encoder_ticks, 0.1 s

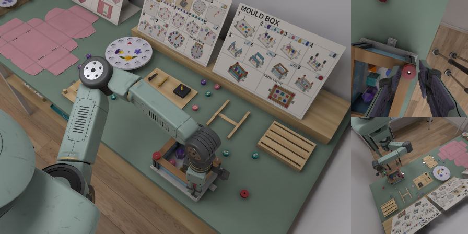R joints -25 109 80 128 69 86 -21, 493 -246 101, 0 0 -100, -99 -12 0, 35. Torso joints 619. Base. Camera 133 -368 987, 51 28 -81, 48 -88 0
1765,3289,2961,3503,2831,3025,1811,35,619,0,0,2048

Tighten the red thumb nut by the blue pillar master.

1765,3287,2958,3503,2832,3029,1497,35,618,0,0,2048
